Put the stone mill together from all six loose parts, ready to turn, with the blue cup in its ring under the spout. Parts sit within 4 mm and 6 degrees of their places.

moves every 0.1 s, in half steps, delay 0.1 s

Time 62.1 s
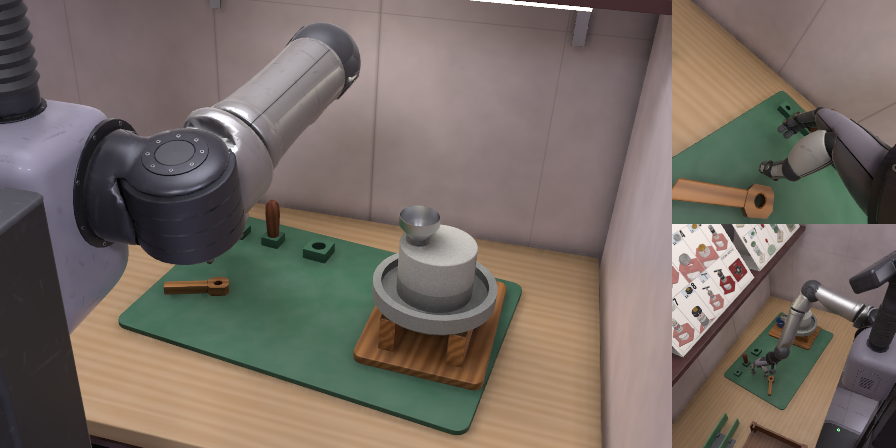C532 R456680520477597507527499596047t513511605i519570606m505571606r491533556e499579466

R472502445500460500500t500501499i500497499m500498499
R475504450500462500500t500506499i500492499m500493499r500501498
R480510458500468500500t500512498i499492499m500491499r500500497
R486522472t500500501i500499500m500498500r500500501
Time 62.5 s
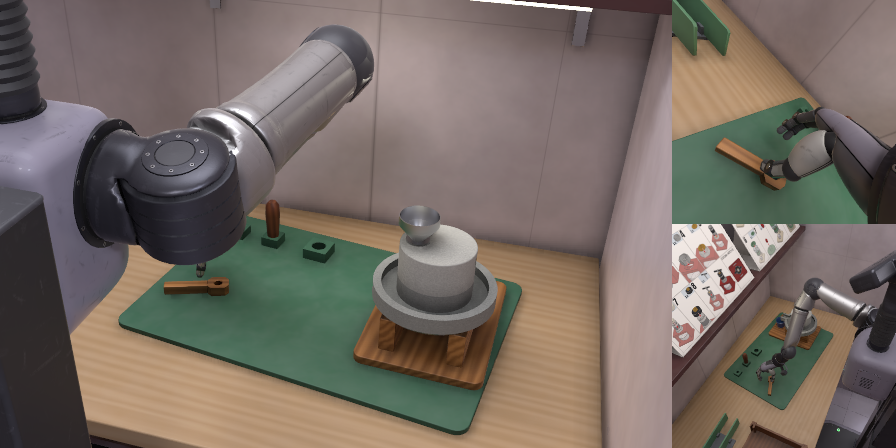C532 R452680511476597502504499600042t513513604i520567605m505568605r491533556e503580464

R492532485500490500500t500496501m500501501r500500502
R495538495
R498534500
R498522500
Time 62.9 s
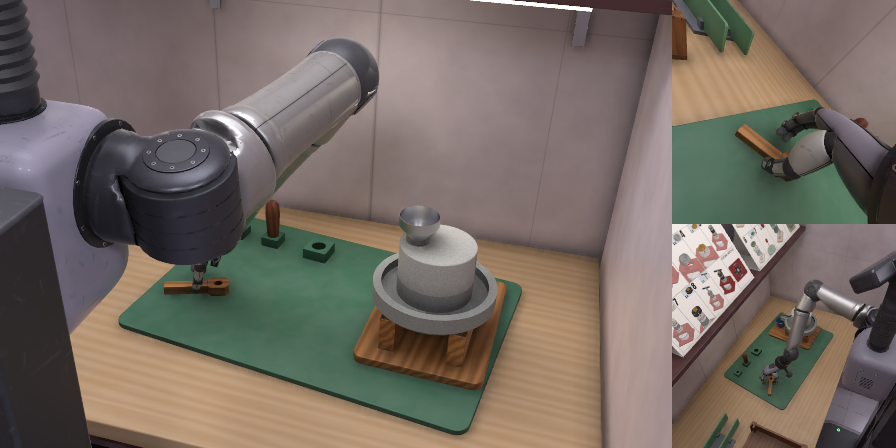C532 R450685506476597499492499600036t513515605i520564605m505564605r491534556e504584464

R498510498
hold
hold
hold
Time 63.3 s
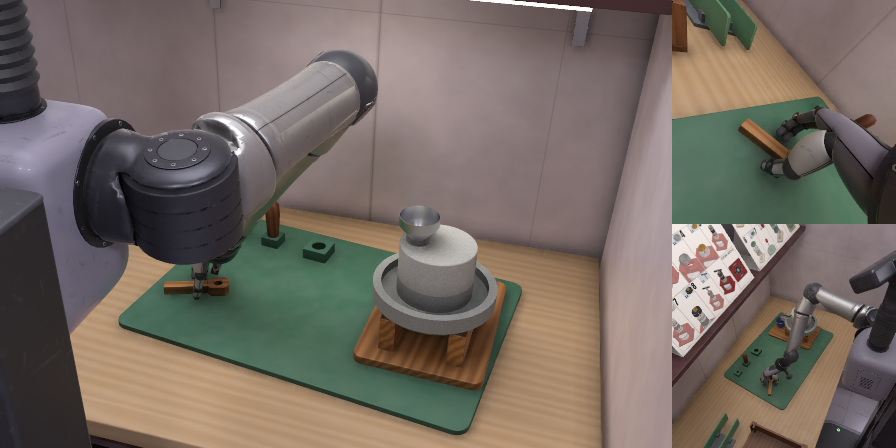C532 R450688506476597499492499600037t513514605i520564605m505564605r491534556e504587464

Rt500503500i500499500m500498500
Rt500506500i500496500m500495500
hold
Rt500506500i500496500m500495500
Rt500505500i500496500m500495500
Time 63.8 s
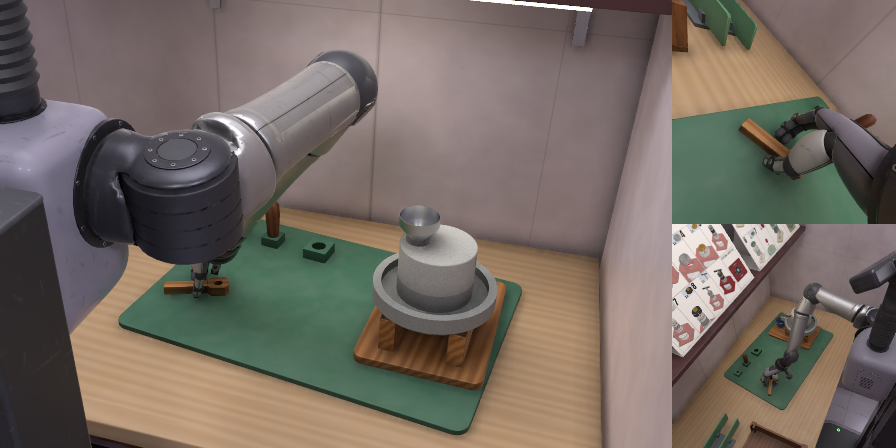C532 R450688506476597499492499600028t513520605i520561605m505560605r491534556e504587464

Rt500505500i500496500m500495500
Rt500505500i500496500m500495500
Rt500505500i500496500m500495500
Rt500505500i500496500m500495500
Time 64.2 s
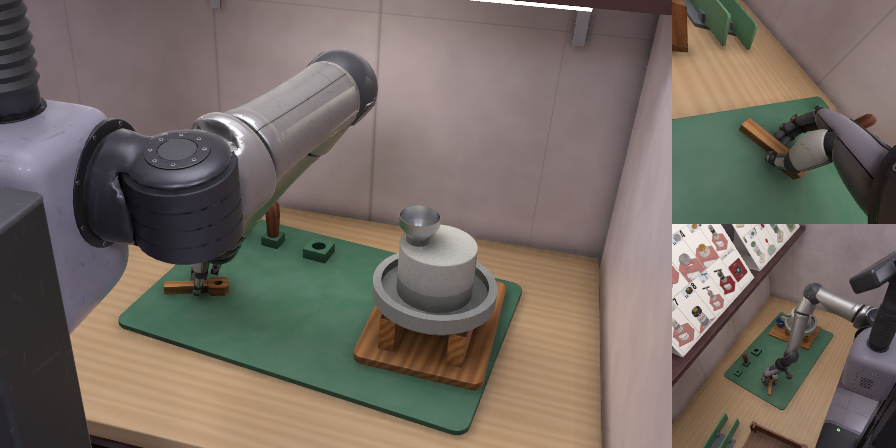C532 R450688506476597499492499600018t513525605i520557605m505555605r491534556e504587464

Rt500501500i500496500m500497500
Ri500496500m500500499
Rm500500499
Rt500510497i500498499m500496498r500500499
Rt501518494i499495498m499492497r500500497
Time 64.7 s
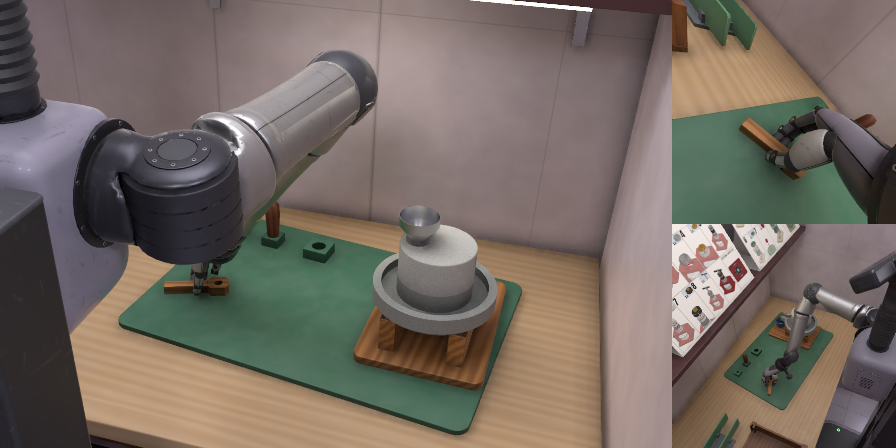C532 R450688506476597499492499600014t513526605i520552606m505553605r491534556e504587464

R498498500t502523491i499492497m499489496
R498482500t502521492i499491497
R498460500r500500498
R498428500500502500500r500500498e506434489
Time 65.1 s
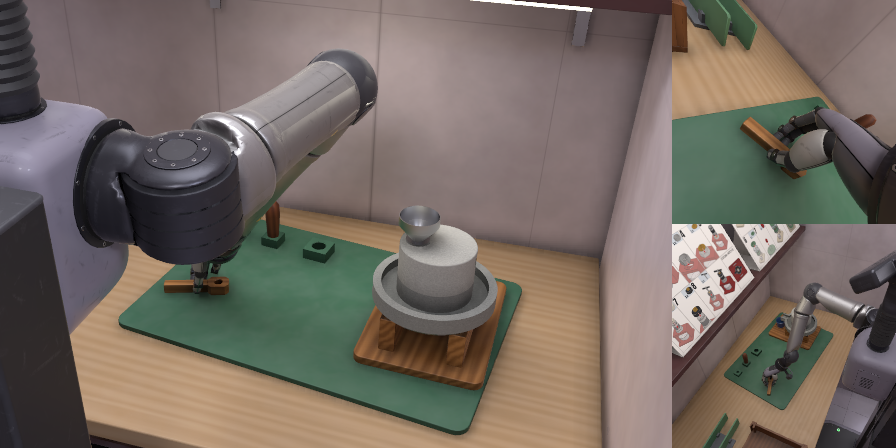C532 R449687506476597499492499600011t513529604i520552605m505552605r491534553e504586464

R498398500498504500500r500500498
R498376500500506500500r500500498
R498364498500506500500
R498360498500506500500r500501498
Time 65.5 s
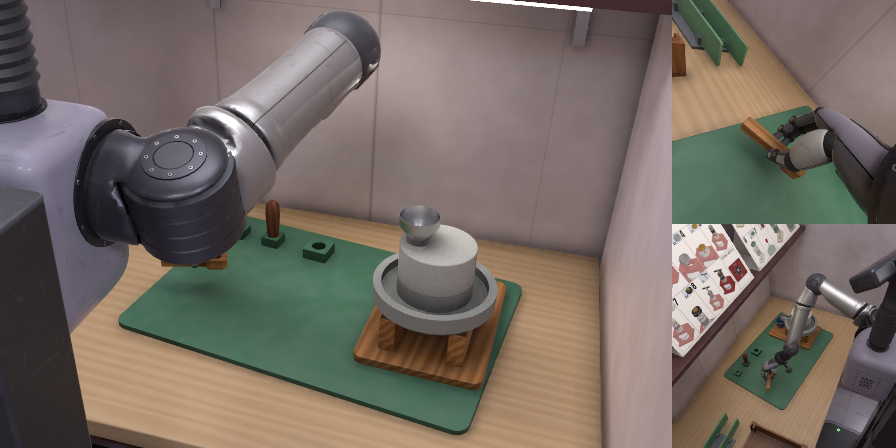C532 R450672506476597499493500600011t513529604i520552605m505552605r491534551e504572462

R498358498498506500500
R498358498498506500500
R498358498500506498500m500489495r500501498
R501358496500508498500
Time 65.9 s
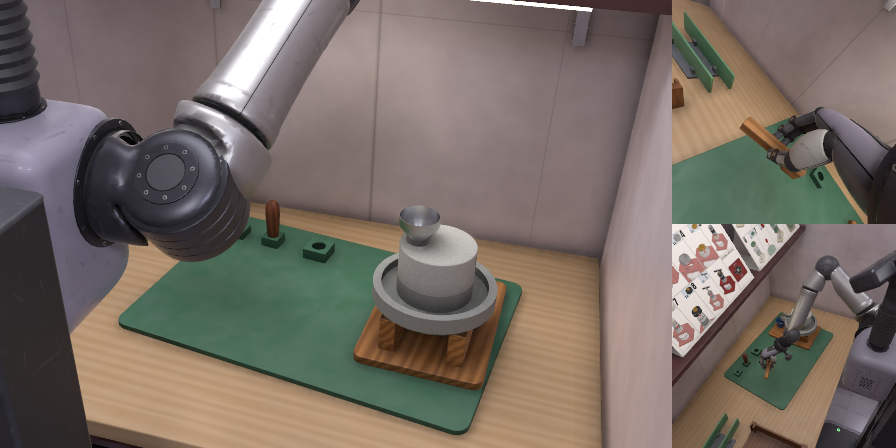C532 R450649506476597500497500600011t513529604i520552605m505552605r491535549e498549453

R505358497500508500500
R524366491500508500500
R549378485500508500500
R581408476500510500500
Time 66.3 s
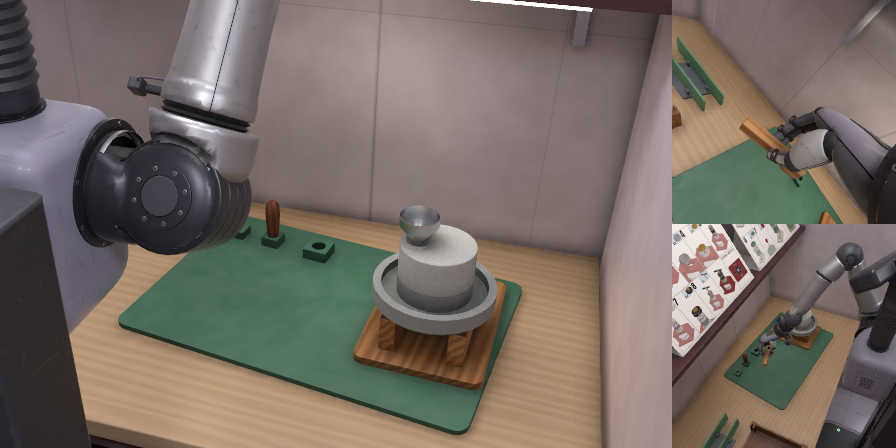C532 R451625506476597501502500600011t513529604i520552605m506552605r491536547e483529436

R608446468500510500500
R625482465498508500500
R633508464498508500500
R633524464498508500500
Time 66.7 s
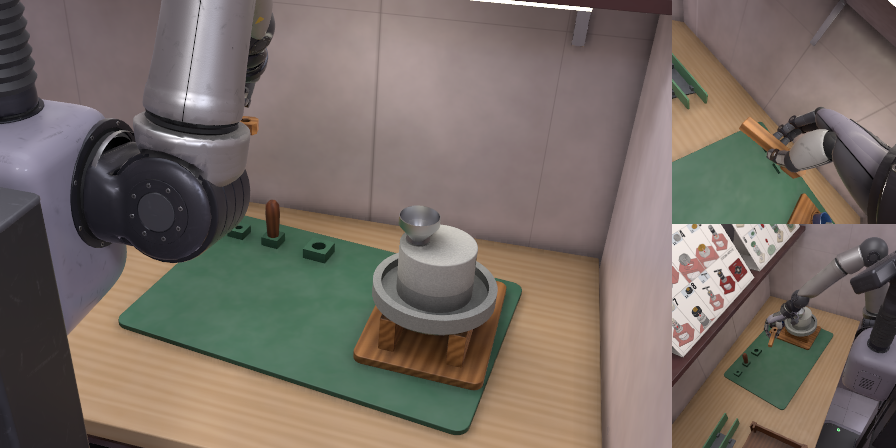C532 R467614501476597502507499600011t513529604i520552605m506552605r491536547e482523421

R631530463500508498500e581520470
R629530463500506498500e569522472
R629530461500506498500e558520477
R629530461498506498500e554522478
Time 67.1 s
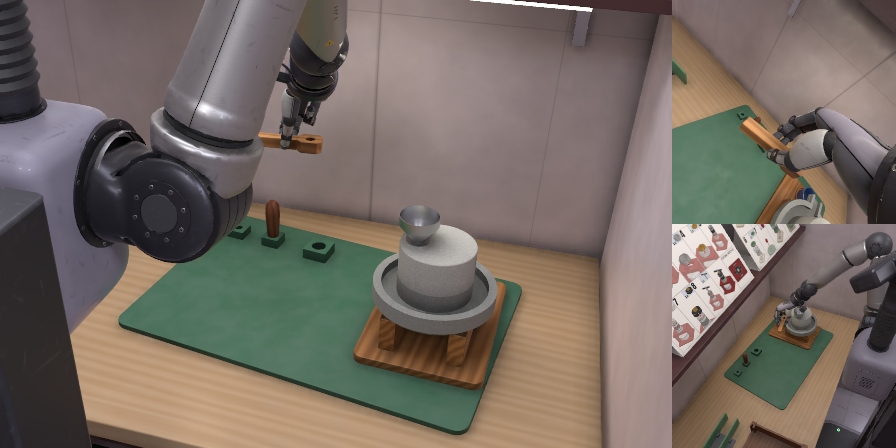C532 R490618495476597503511499599011t513529604i520552605m506552605r491536547e496526415

R631530462498508498500e554524480
R631530462498508500500e553528482
R631530463500508500500e551530486
R631530463500508498500t503520493i498490497r500501500e550534490
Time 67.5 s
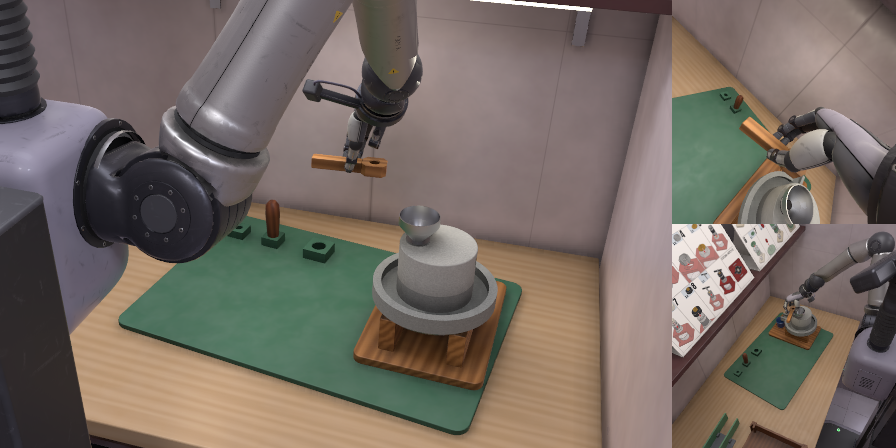C532 R512623488476597504515500599011t513529604i520552605m506552605r491536547e505530411

R629528463500508498500
R631528462498506498500
R631528462498506500500
R631530462498508500500
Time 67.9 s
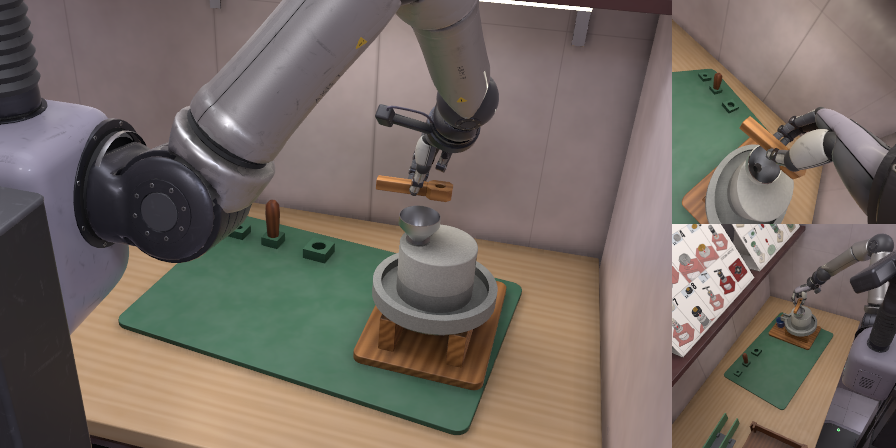C532 R535628482476597505519499598011t514529605i520552605m506551605r491537547e514536410

R629532461500508498500
R627536463500508498500
R625544463500508498500
R602562469500508500500
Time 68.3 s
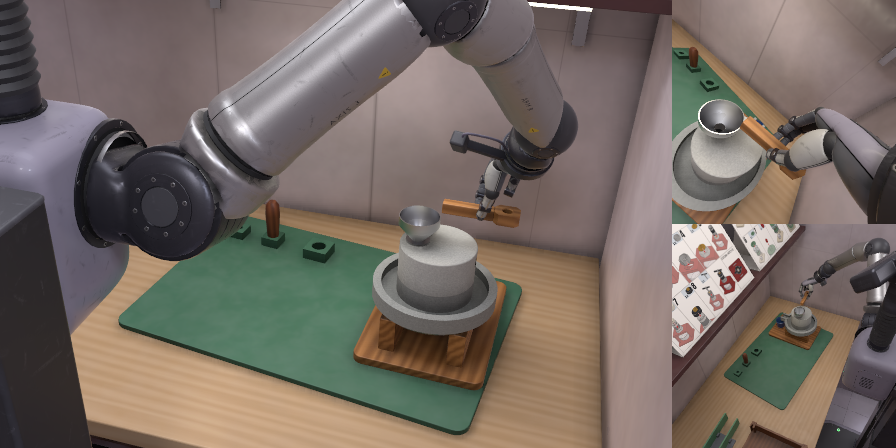C532 R557634475476597506523500597011t514528605i520552605m506551605r491537547e522545410

R572584479500508500500
R532586491
R500574498500504498500
R486546502
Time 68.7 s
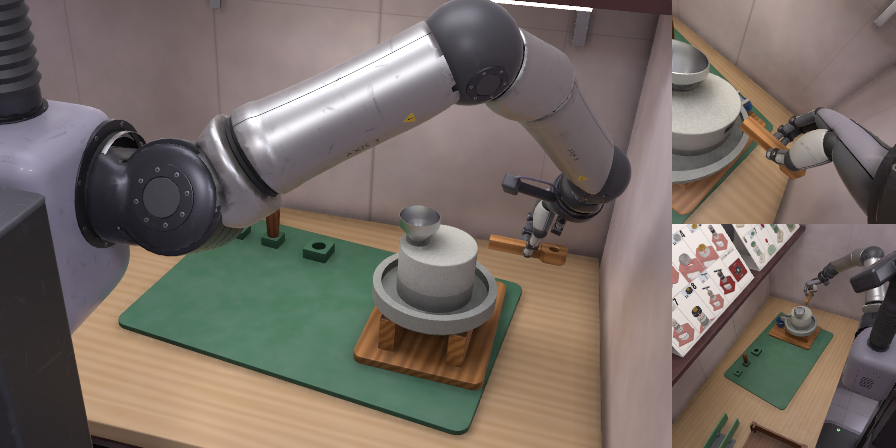C532 R571644471476597507527500596011t514528605i520552605m506551605r491537547e531558410

hold
hold
R496500501
hold
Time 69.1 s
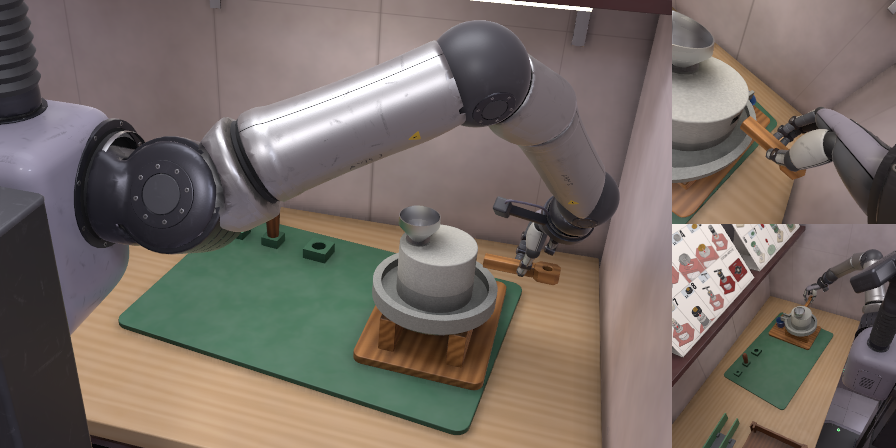C532 R570652471477597507528500596011t514528605i520552605m506551605r491537547e533561409

hold
Rt501519492
hold
R494496499500498498500
R490496498500494498500
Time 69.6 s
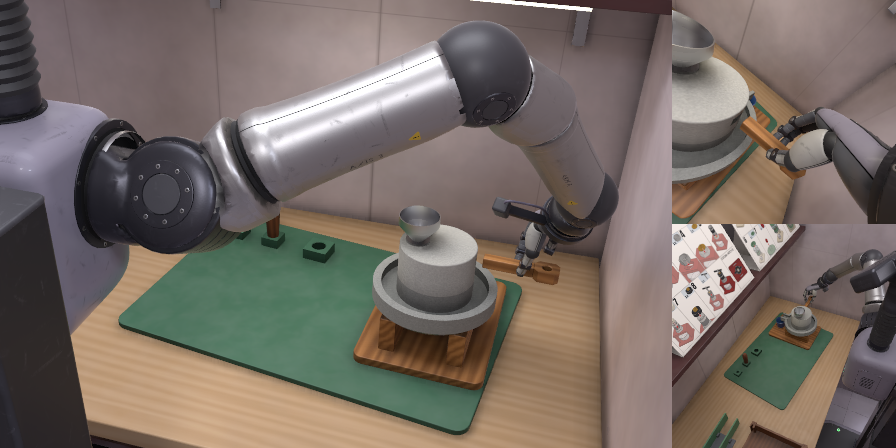C532 R570652471477597507528500596011t514528605i520552605m506551605r491537547e533561409

R486496500501492496500
R484496502e495492505
R483496503e495492505
R483498503e495492505
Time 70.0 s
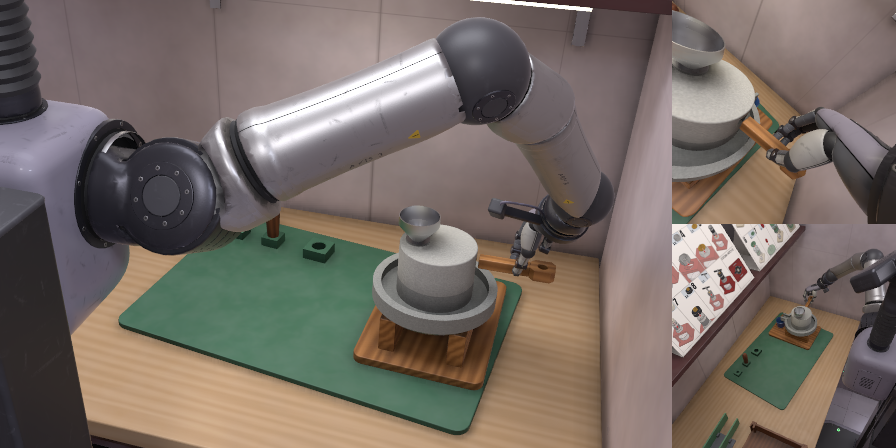C532 R568652471478597507524499597011t514528605i520552605m506551605r491537547e532561409

R483498503e498496500
R483498503e498496500
R483498503e498496498
R483498503e498496500
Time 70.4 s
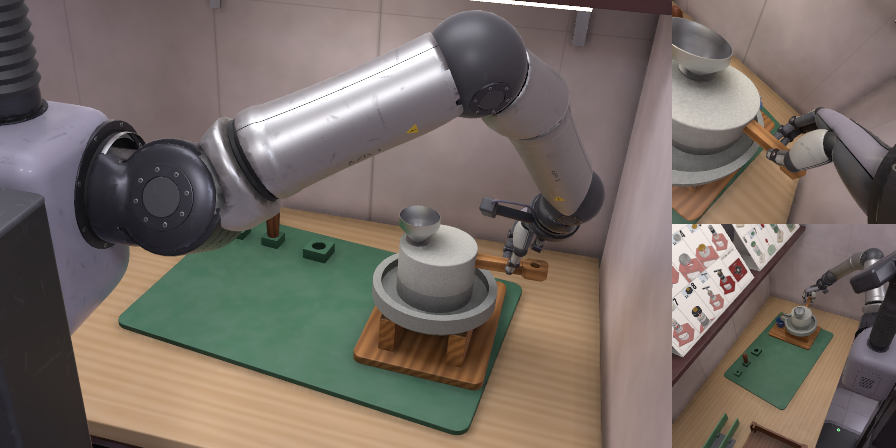C532 R566652472478597507524499597011t514528605i520552605m506551605r491537547e532559409

R483498503e498496498
R483498503e498496498
R483498503e500498498
R483498503e500498500
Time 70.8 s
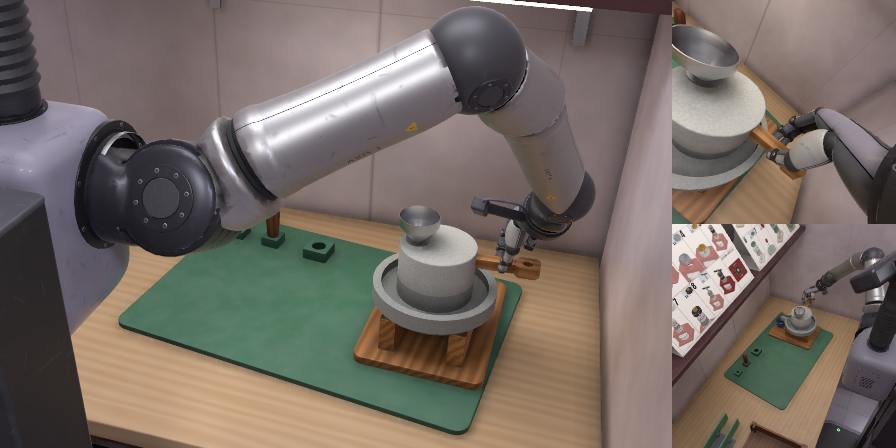C532 R563652473478597507524499597011t514528605i520552605m506551605r491537547e531558409

R483498503e500498500
R483498503e498496500
R483498503t501519493m499489494e498496500
R487498504e500498500
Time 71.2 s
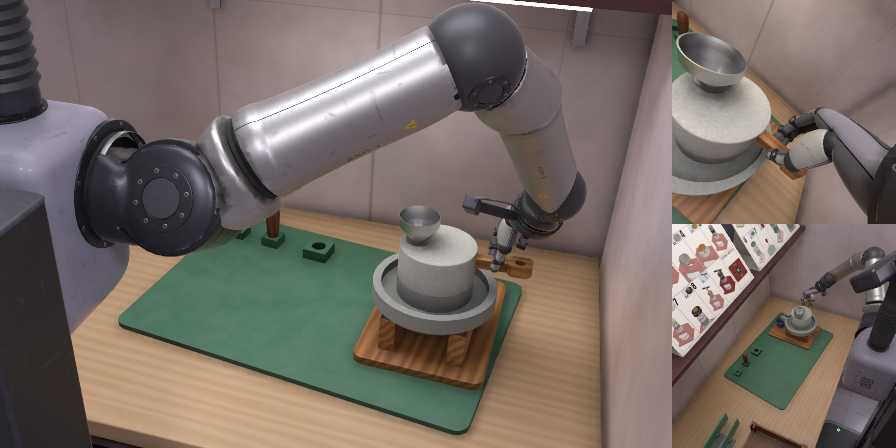C532 R560652473478597507524499597011t514528605i520552605m506551605r491537547e531557409

hold
hold
hold
R496498499
hold
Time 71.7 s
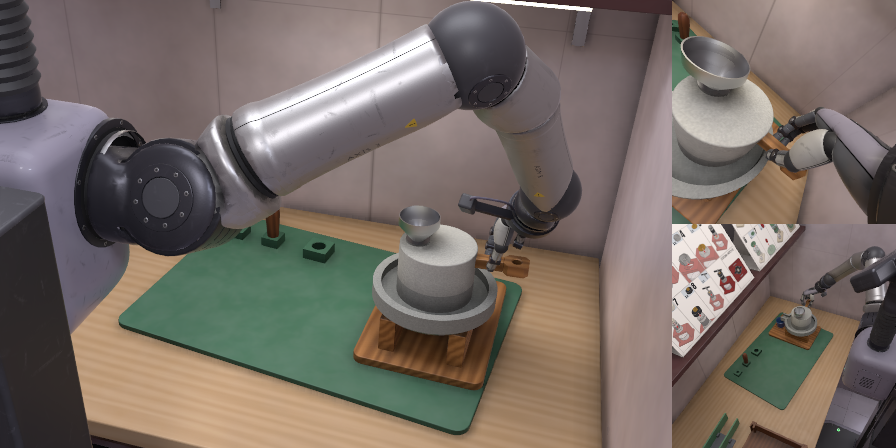C532 R559652474478597507524499597011t514528605i520551605m506551604r491537547e531557409

R496498497500502500500
R494498497500506500500
R495498495
hold
hold
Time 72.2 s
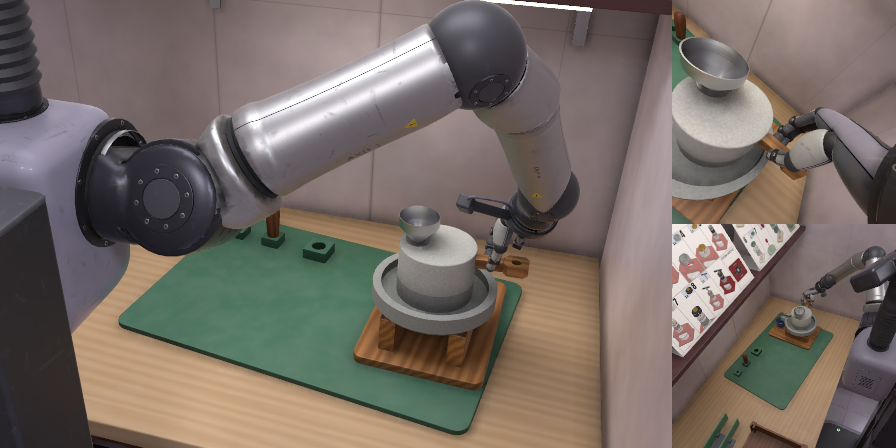C532 R559652473479597507527499596011t513528605i520551605m506551604r491537547e531557408

hold
hold
Rt501514496i499494498m499492497
Rt500504499i500498499m500498499
Rt500499500i500501500m500501500
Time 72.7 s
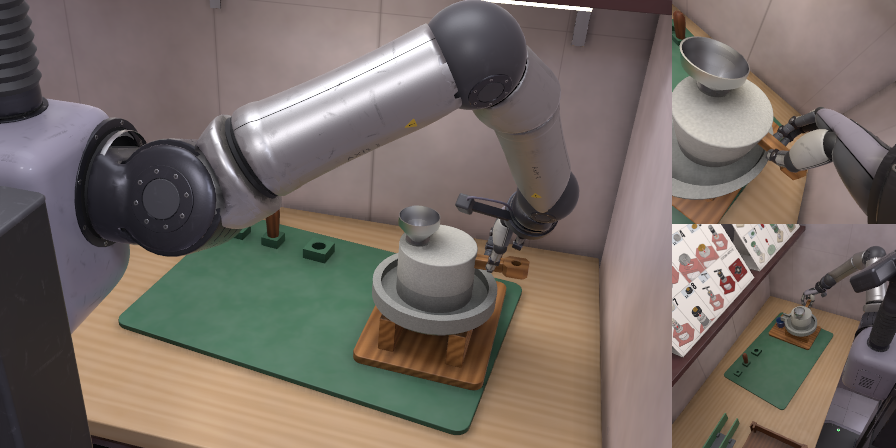C532 R559652473479597507527499596011t513528605i520552605m506551605r491537547e531557408

Rt500498500i500502500m500502500
Rt500497500i500503500m500503500
Rt500495500i500504500m500504500
Rt500488500i500512500m500512500r500499504
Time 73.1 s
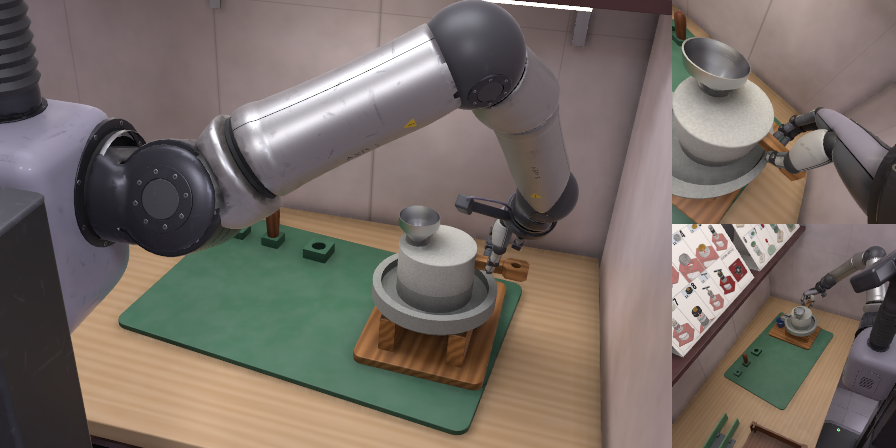C532 R559652473478597507527499596017t513525605i520555605m506554605r491537547e531557408

Rt500486499i500513500m499514500
Rr500499504
Rr500499504
Rr500499504
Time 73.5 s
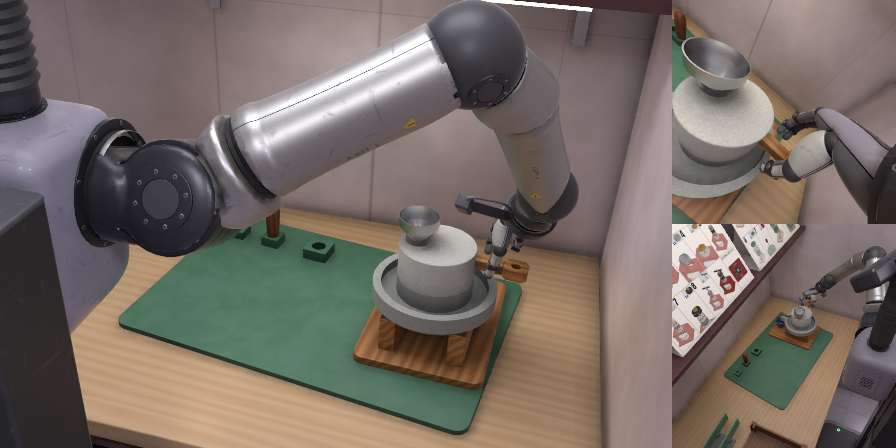C532 R559652473478597507527499596044t513511604i520568605m506568605r491535551e531557408

Rr500499503
R498494500
R498474500500502500500
R498446500500504500500
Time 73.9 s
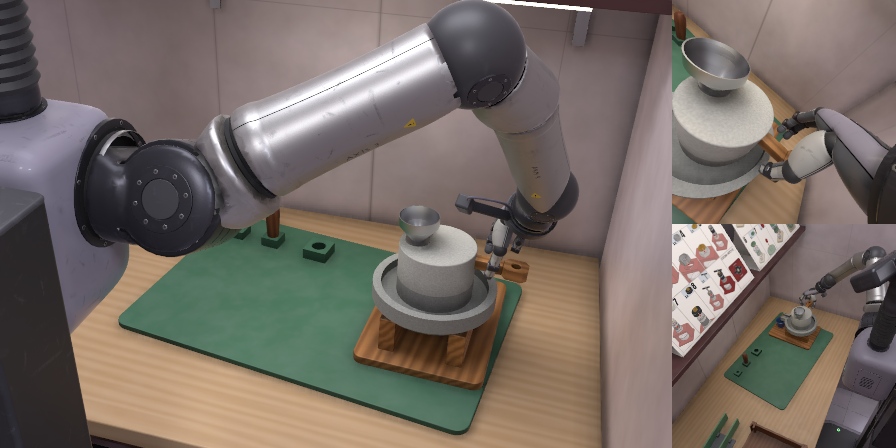C532 R559651473478597507527499596046t513510604i520568605m505569605r491534555e530557408

R498412502500510502500
R491390507499518504500
R465394527501526506500
R438418549501532506500
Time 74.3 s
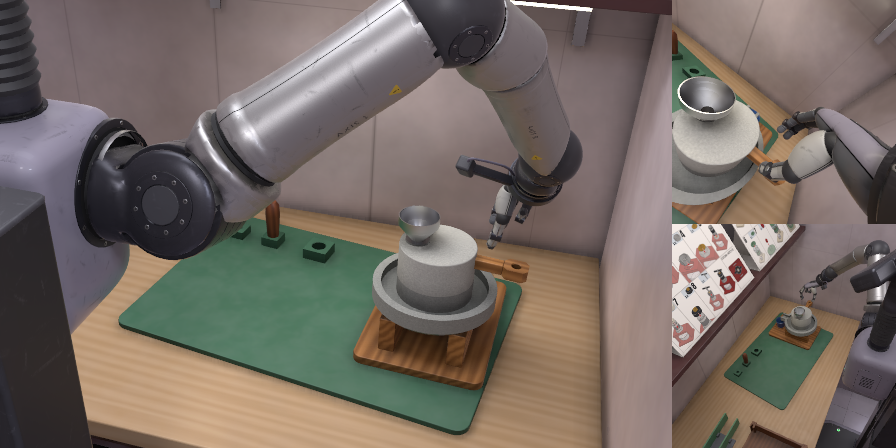C532 R559637474478597509534499594046t513510604i520568605m505569605r491534555e525548408

R412456569503534507500
R398490582503532507500
R394512587503530507500
R392524587503526507500
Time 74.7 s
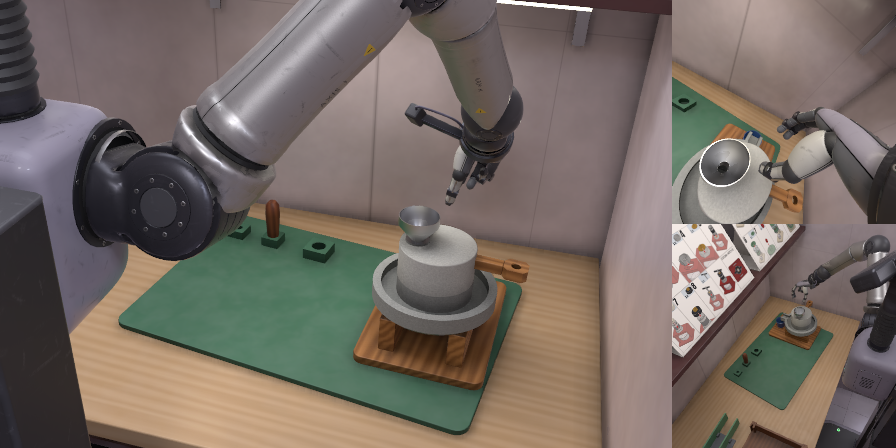C532 R545630486476596515551499586046t513510604i520568605m505569605r491534555e516538412

R391526589503526507500
R391528589503526505500
R391528589503526505500
R391528589505526505500e511548571
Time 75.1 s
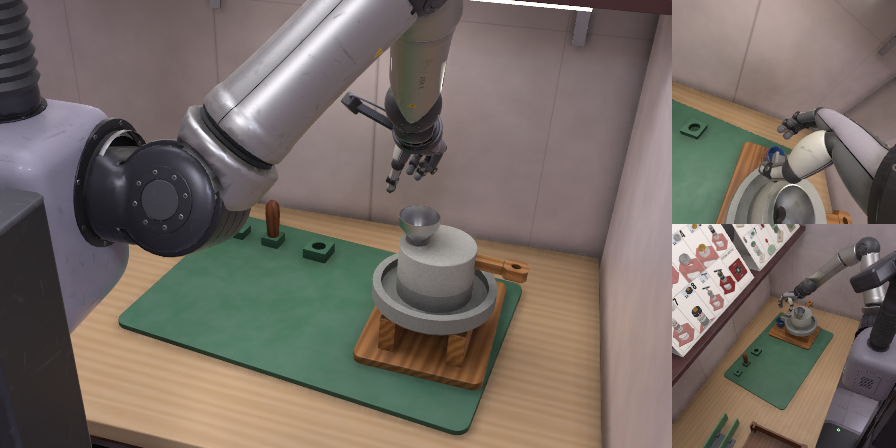C532 R527635501476595520564500577046t513510604i520568605m505569605r491534555e517541419

R391526589505528505500e497546583
R392526587505528505500e477542596
R392528587505526505500
R389530588505526505500
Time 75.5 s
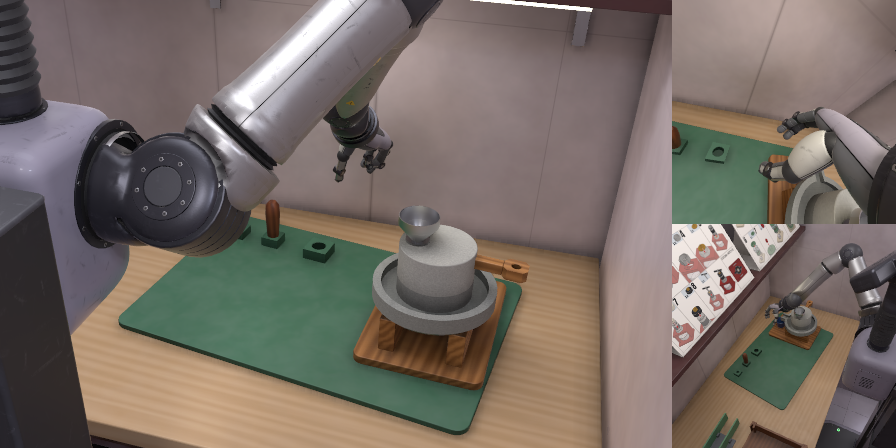C532 R512639515477594525574500567046t513510604i520568605m505569605r491534555e516548433

R389530588506526503500
R387532588506526503500
R390538586508528503500
R395548579507528505500
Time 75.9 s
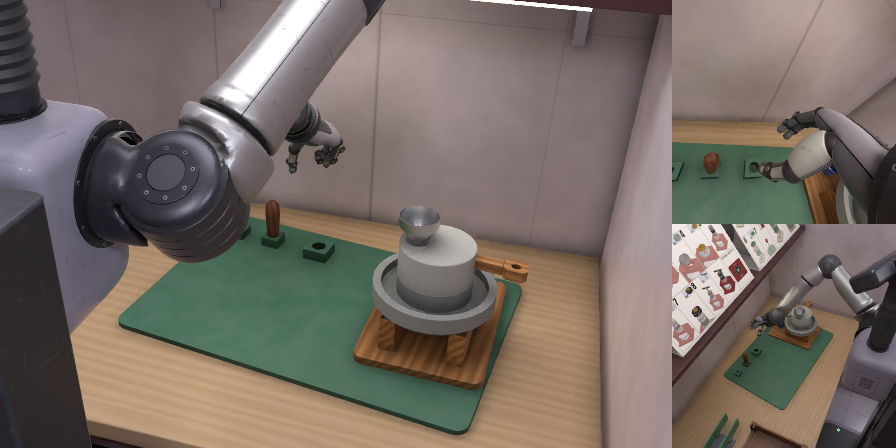C532 R492645532480593531585500553046t513510604i520568605m505569605r491534555e504554452

R416570562507528505500
R441588542506526503500
R466586521506520503500
R485570508504512501500
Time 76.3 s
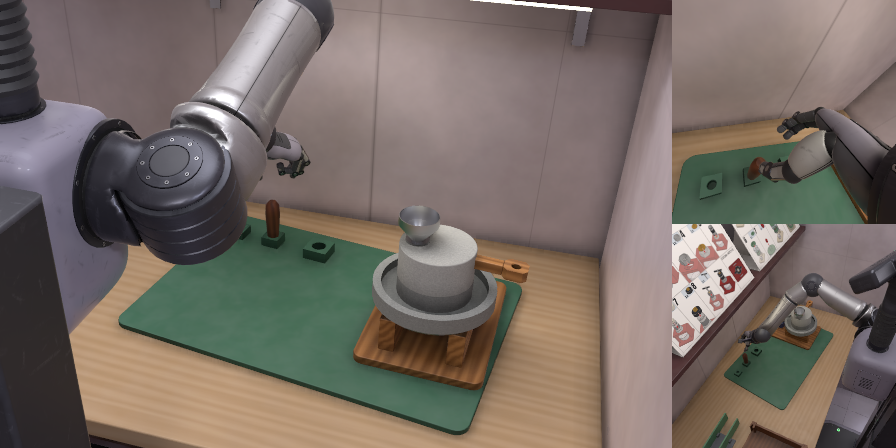C532 R479655542483591537591501541046t513510604i520568605m505569605r491534555e491566466

R494542501
hold
R500504498
hold
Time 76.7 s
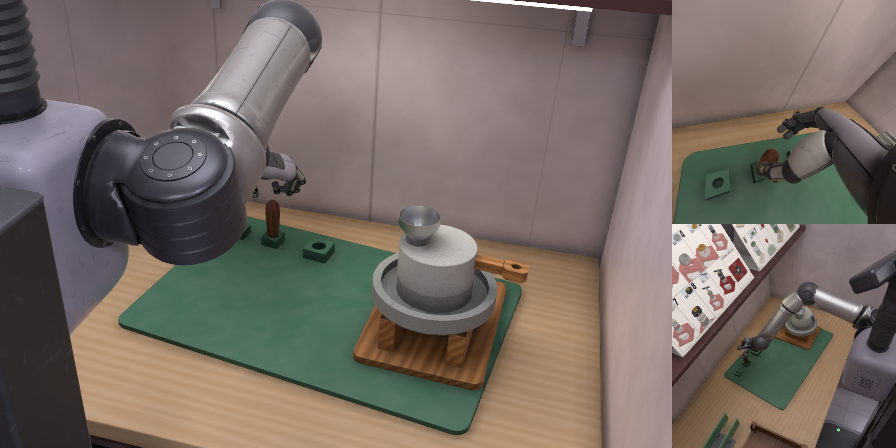C532 R477665544484591539593501536046t513510604i520568605m505569605r491534555e487574469

hold
R498500498
R498512498
R500528498
R500538498
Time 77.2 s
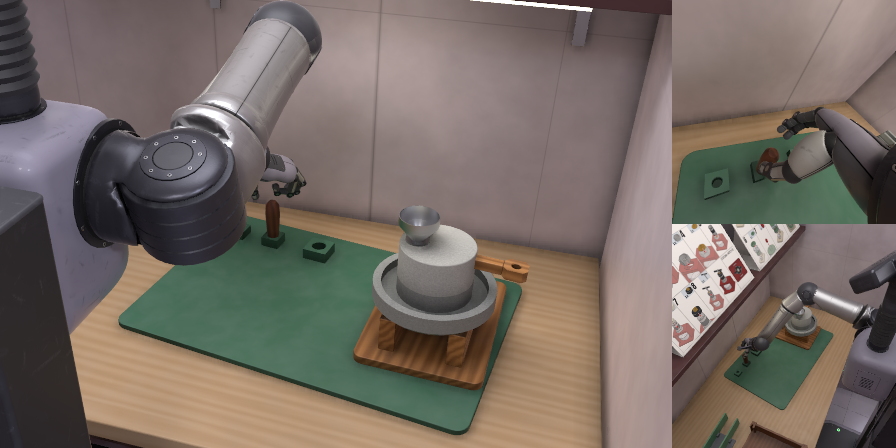C532 R478666543484591539593501536046t513510604i520568605m505569605r491534555e487574469

R500540498
R498538498
R498534498
R498522498502502498500
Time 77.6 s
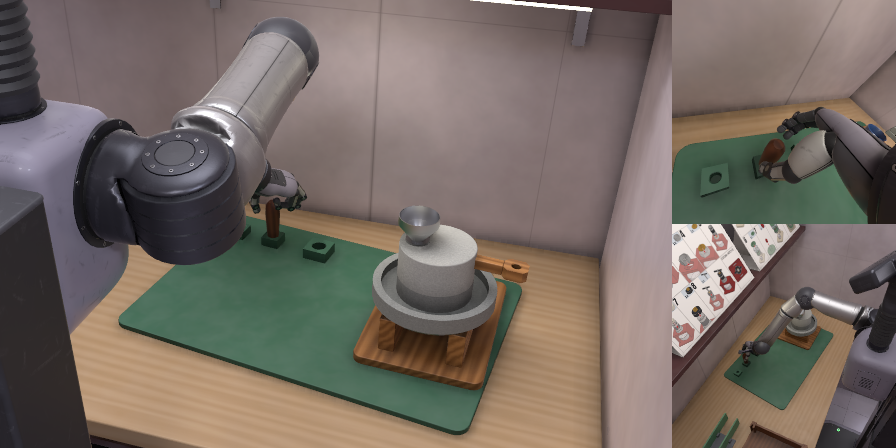C532 R478673543484591539593501536046t513510604i520568605m505569605r491534555e486579471

hold
hold
R498498500500500500500
hold
hold
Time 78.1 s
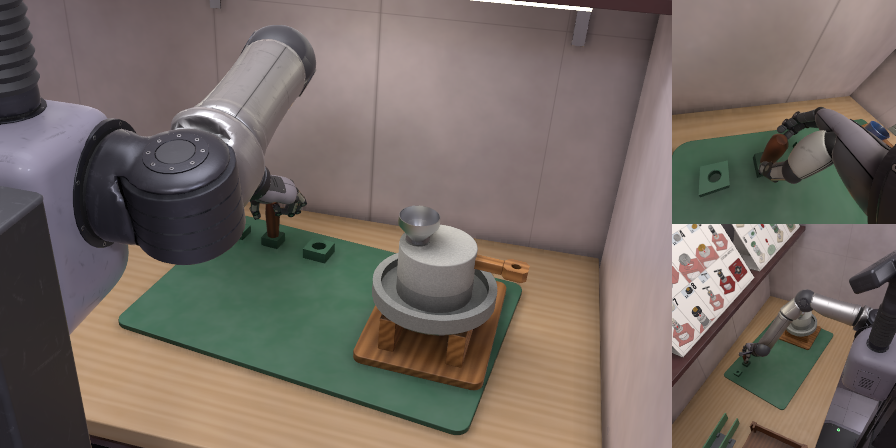C532 R478675543485591540594500535046t513510604i520568605m505569605r491534555e486582471

hold
Rt499506500i500495500m500495500
hold
Ri500495500m500495500
Rt500504500i500495500m500495500
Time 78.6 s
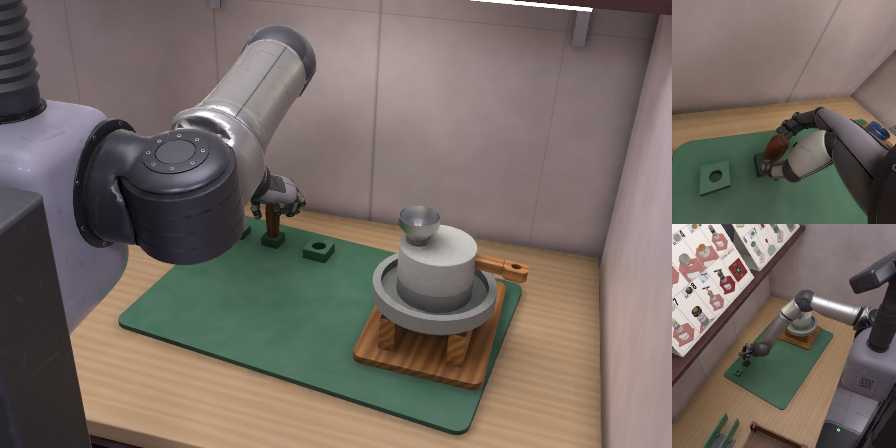C532 R478675543485591540594500535039t512514604i520565605m505565605r491534555e486582471

Ri500495500m500496500
Rt500503500i500495500m500496500
Rt500503500i500495500m500496500
Rt500503500i500495500m500496500
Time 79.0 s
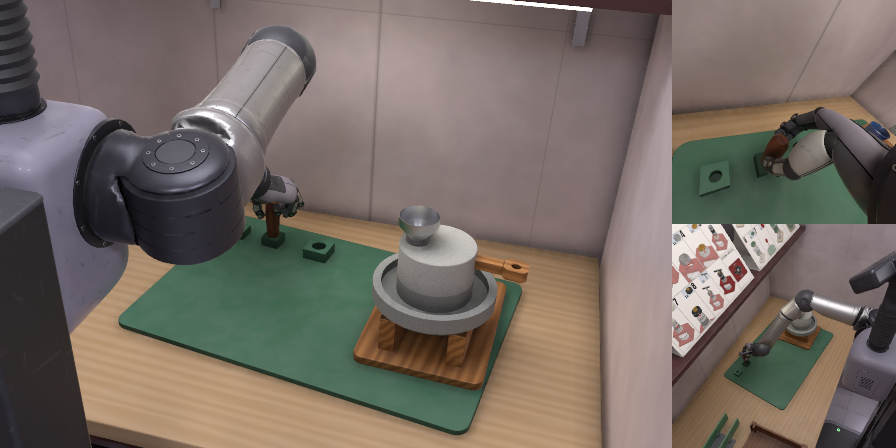C532 R478675543485591540594500535030t512517604i520560605m505561605r491534555e486582471

Rt500503500i500495500m500496500
Rt500503500i500494500m500496500
Rt500499500i500496500m500496500
Ri500500499m500498500
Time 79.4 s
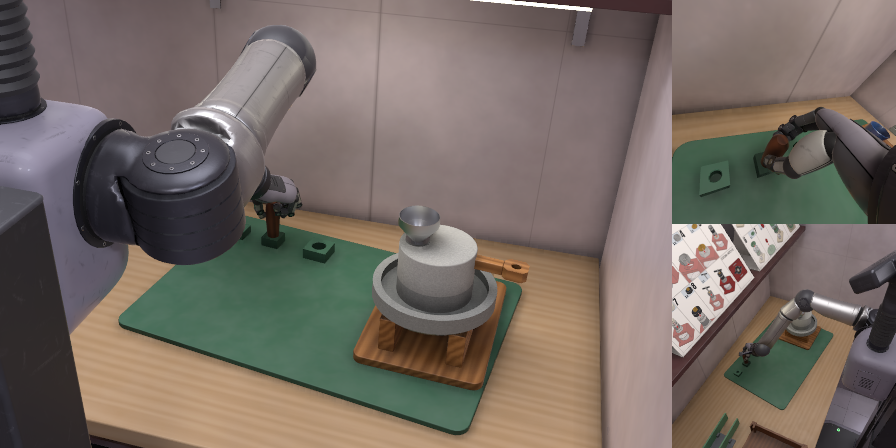C532 R478675543485591540594500535022t512520604i520554606m505555605r491534555e486582471

Rt501505499i499497499
Rt501512498i499496499m500498499r500500498
Rt501515497i499493498m500496498
Rr500500498
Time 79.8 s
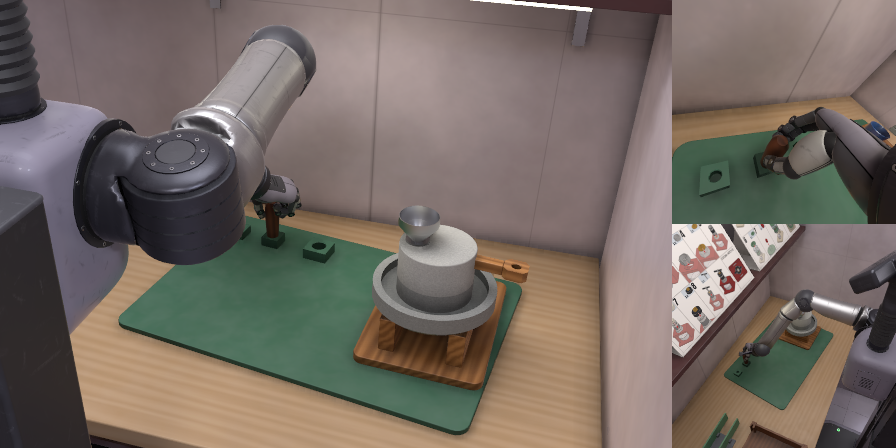C532 R478675543485591540594500535021t513519604i520553605m505554605r491534555e486582471

R498488498i499492498m500494498r500500498
R498472498r500500498
R509452493500502500500r500500498
R528442486500508500500
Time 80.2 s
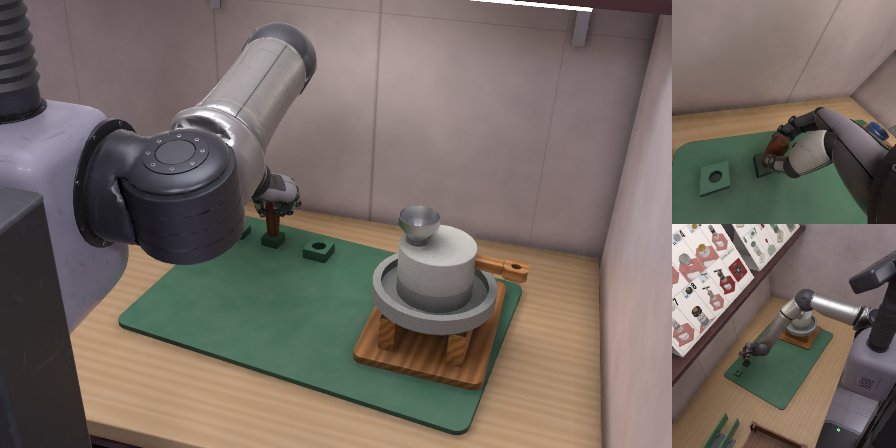C532 R478674543485591540594500535019t512521604i521552606m506554605r491534552e486581471

R556438476500514500500t502513497r500500498
R584438466500522500500
R601440459500526500500
R610440454500528500500r500501498
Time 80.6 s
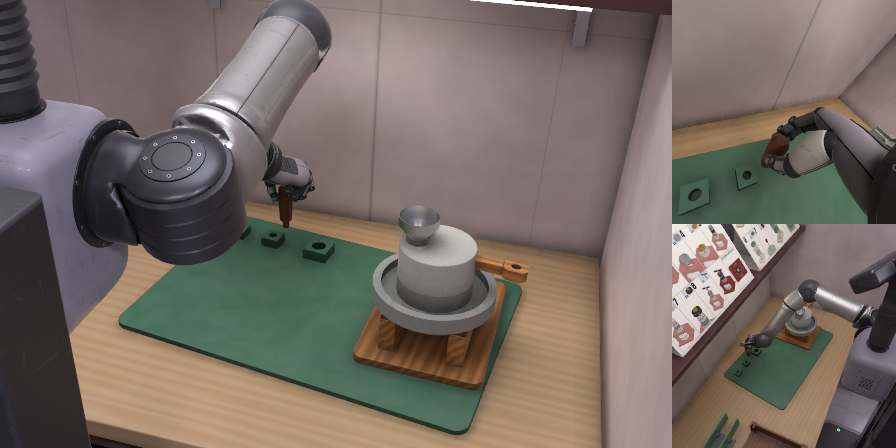C532 R486664540488591541596500529019t512521604i521552606m506554605r491534550e491572467

R613442453500528500500
R614442453500530500500
R611442450498530500500
R610442444498530500500r500501499
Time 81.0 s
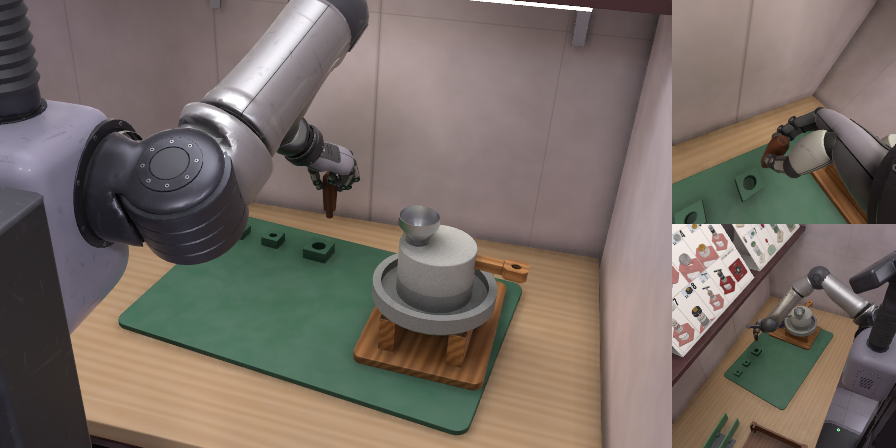C532 R505654533494590542599500512019t512521604i521552606m506554605r491535548e501563460

R605442437498530498500
R602442431500530498500
R597444424500530500500
R592446415500530500500
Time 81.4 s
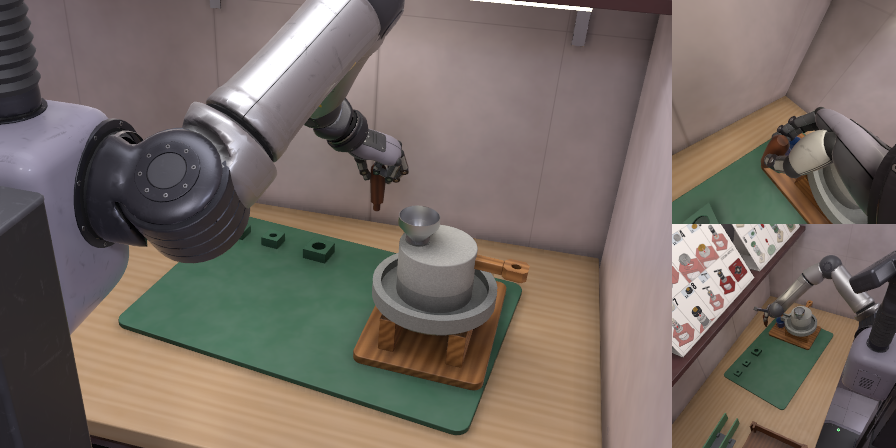C532 R524645522502591542600500495019t512521604i521552606m506554605r491536547e510556449

R585448408500530500500
R580450403500530500500
R576450400498530500500
R574450398498530500500
